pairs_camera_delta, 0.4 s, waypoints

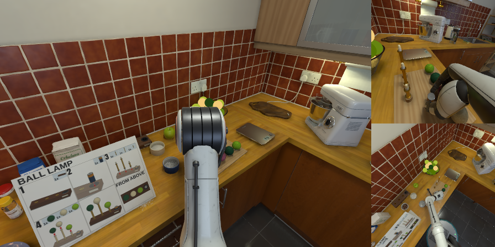R 160 147 1016, 2 52 85, 100 2 -4, 13, tips 21 41 176, 22 90 178, 9 62 106, -14 57 94, -30 56 85. Base. Head -42 32. Camera 1631, 0 -85 -53

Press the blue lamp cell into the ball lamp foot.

position x=+0 y=+0 z=+0 grip=-5 thumb thumb_x=+0 thumb_y=+2 thumb_z=+0 index index_x=+1 index_y=-6 index_z=+0 middle middle_x=+0 middle_y=+0 middle_z=+0 ring ring_x=+0 ring_y=+1 ring_z=+0 little little_x=+0 little_y=+0 little_z=+0 | base forward=+0 left=+0 turn_left=+0.0
